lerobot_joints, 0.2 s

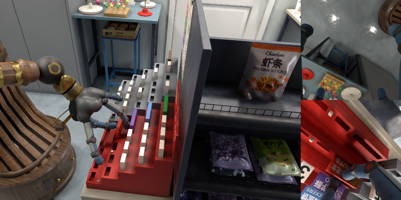R joints 55 74 -111 107 36 -50 -26, 771 -206 77, 59 16 -79, -19 98 6, 195, tips 0 -142 158, -10 0 161, 0 140 160, -44 0 184. L joints -9 100 80 117 -104 -94 -20, 426 613 404, 0 0 -100, 0 -100 0, 195, tips 0 110 179, 110 0 179, 0 -110 179, -110 0 179. Torso joints 381. Camera 1040 -727 665, -21 75 -62, 96 29 4
{"right_j1.pos": 54.7, "right_j2.pos": 74.3, "right_j3.pos": -111.1, "right_j4.pos": 106.9, "right_j5.pos": 35.7, "right_j6.pos": -50.4, "right_j7.pos": -26.1, "right_grip.pos": 100, "right_thumb_x.pos": 0.0, "right_thumb_y.pos": -141.5, "right_thumb_z.pos": 157.9, "right_index_x.pos": -10.0, "right_index_y.pos": 0.2, "right_index_z.pos": 160.7, "right_middle_x.pos": 0.0, "right_middle_y.pos": 140.3, "right_middle_z.pos": 160.4, "right_ring_x.pos": -43.6, "right_ring_y.pos": -0.1, "right_ring_z.pos": 183.9, "left_j1.pos": -9.0, "left_j2.pos": 100.3, "left_j3.pos": 79.6, "left_j4.pos": 117.1, "left_j5.pos": -103.8, "left_j6.pos": -94.5, "left_j7.pos": -19.6, "left_grip.pos": 100, "left_thumb_x.pos": 0.0, "left_thumb_y.pos": 109.8, "left_thumb_z.pos": 178.8, "left_index_x.pos": 109.8, "left_index_y.pos": 0.0, "left_index_z.pos": 178.8, "left_middle_x.pos": 0.0, "left_middle_y.pos": -109.8, "left_middle_z.pos": 178.8, "left_ring_x.pos": -109.9, "left_ring_y.pos": 0.0, "left_ring_z.pos": 178.8, "t1.pos": 381.4}

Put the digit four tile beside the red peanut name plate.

{"right_j1.pos": 54.7, "right_j2.pos": 74.3, "right_j3.pos": -111.1, "right_j4.pos": 106.9, "right_j5.pos": 35.7, "right_j6.pos": -50.4, "right_j7.pos": -26.1, "right_grip.pos": 100, "right_thumb_x.pos": 0.0, "right_thumb_y.pos": -141.7, "right_thumb_z.pos": 157.6, "right_index_x.pos": -10.3, "right_index_y.pos": 0.1, "right_index_z.pos": 160.7, "right_middle_x.pos": 0.0, "right_middle_y.pos": 140.0, "right_middle_z.pos": 160.7, "right_ring_x.pos": -47.6, "right_ring_y.pos": -0.1, "right_ring_z.pos": 183.0, "left_j1.pos": -9.0, "left_j2.pos": 100.3, "left_j3.pos": 79.6, "left_j4.pos": 117.1, "left_j5.pos": -103.8, "left_j6.pos": -94.5, "left_j7.pos": -19.6, "left_grip.pos": 100, "left_thumb_x.pos": 0.0, "left_thumb_y.pos": 109.8, "left_thumb_z.pos": 178.8, "left_index_x.pos": 109.9, "left_index_y.pos": 0.0, "left_index_z.pos": 178.8, "left_middle_x.pos": 0.0, "left_middle_y.pos": -109.9, "left_middle_z.pos": 178.8, "left_ring_x.pos": -109.9, "left_ring_y.pos": 0.0, "left_ring_z.pos": 178.8, "t1.pos": 381.4}
